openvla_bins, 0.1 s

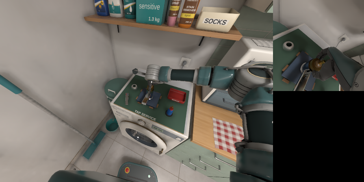R 104 -31 651, 0 66 75, 37 -70 62, 46, tips 15 16 124, 24 78 126, 6 78 125, -10 42 56, -22 42 51. Base. Head 12 48. Camera 602, 0 -67 -75

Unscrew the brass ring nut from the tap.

128 128 128 127 155 160 154 128 129 128 128 127 127 128 128 128 128 127 129 128 128 128 128 128 128 128 128
